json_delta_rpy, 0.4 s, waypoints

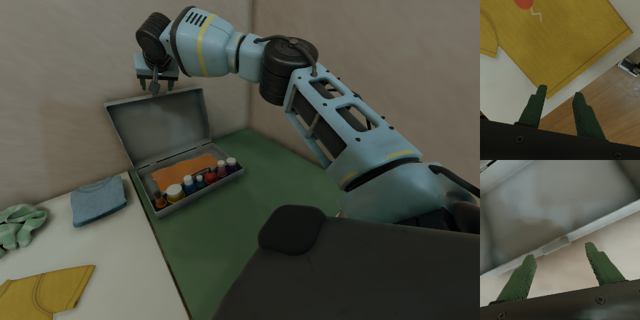R 781 -399 1109, 70 -23 -68, 44 88 16, 69. L 423 300 946, 21 0 -98, -92 -34 -20, 37. Base. Head -53 37. Camera 184 -69 1268, 48 -64 -60, -80 -60 0

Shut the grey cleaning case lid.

{"right": {"position": {"x": 10.5, "y": -11.8, "z": 12.5}, "rotation": {"roll": -9.3, "pitch": 2.2, "yaw": 11.0}, "grip": 0.66}, "left": {"position": {"x": 0.0, "y": -0.1, "z": 0.1}}, "head": {"pan": 0.1, "tilt": 0.0}}
